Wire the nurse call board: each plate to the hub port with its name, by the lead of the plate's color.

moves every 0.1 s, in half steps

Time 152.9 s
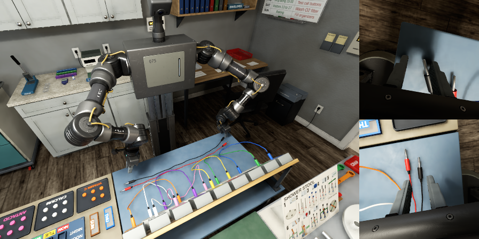C540 R425709381473595485450500586027e412607355 L581736479522597511544500410038e616628481

L496466484502500498500
L491458474504500494500
L485454466508500488500e470504403
L483452458510500482500e445506359
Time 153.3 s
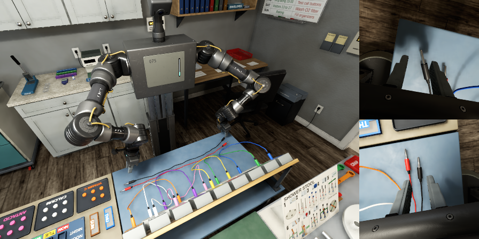C540 R425708381473595484450500586027e412607355 L579728475525596513545501410038e614627472

L485452456512500478500e429498340
L489460462510500480500e431492363
L493470472508498484500e444490403
L496484488e467494449
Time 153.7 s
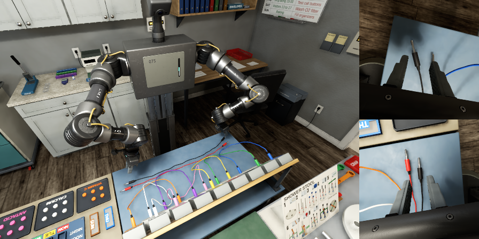C540 R425709381473595485450500586027e412607355 L577720467537591519545501411038e601626445

L500494496502500496500
L502500502
hold
hold
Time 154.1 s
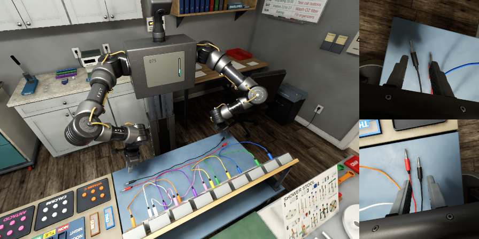C540 R425709381473595485450500586027e412607355 L577720467538591519545500411038e601626444

hold
hold
L498500502
hold
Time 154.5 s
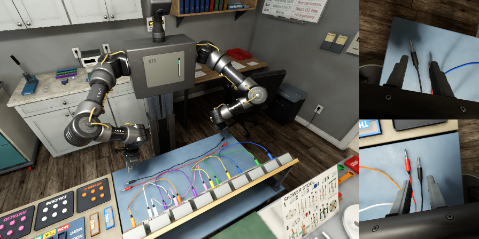C540 R425709381473595485450500586027e412607355 L577720467538590520545501411038e601626444

hold
hold
R496520496498498502500 L500512500502498496489e482506484
R492544492496496504500 L500526502504498490500e463514465
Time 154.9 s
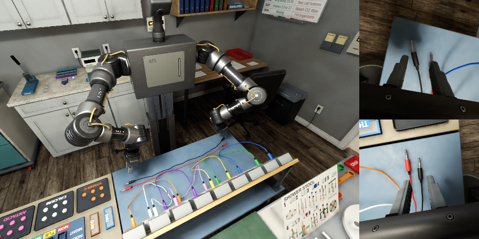C540 R425711381472595484449500586027e412607355 L577721467539590520546500411036e600626443

R490572490492494510500 L502542504508498486500e441526455
R490586486490494514500 L502550504510496482500e431534455
R494588492486494522500 L504550504510496482500e433540467
R500576498483496526500 L502546504508498482500e442546483
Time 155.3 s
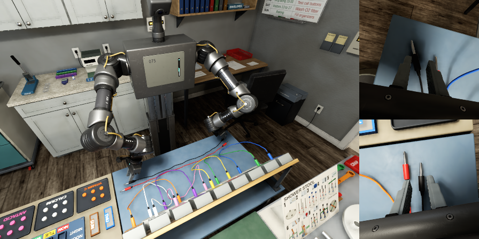C540 R423729378460588474446500584027e425625362 L577732468550582527547500412027e585635435

R506560504481498528500 L504538504508498484500e454542495
R508550504481500528500 L502532504508500486500e458536497
R504538504484500522500 L502524502506500490500
R502526502488500516500 L498516500504500492500
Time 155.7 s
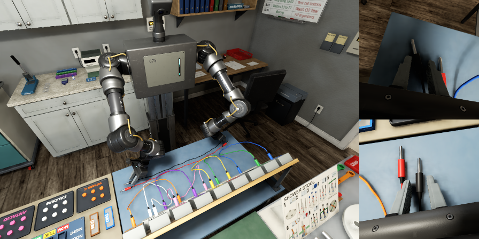C540 R424737379447578466446500584027e438637373 L578737469556577531548500412027e578641435

R498512498 L500508500
hold
hold
hold
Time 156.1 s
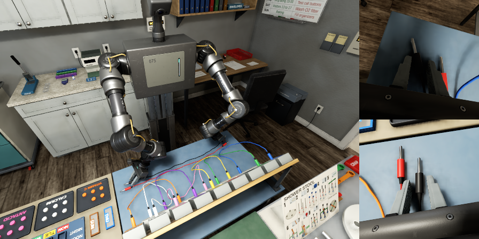C540 R424737379446577465445500584027e439638374 L578737468557576531548500412027e578641435

hold
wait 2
L502500500
hold
hold
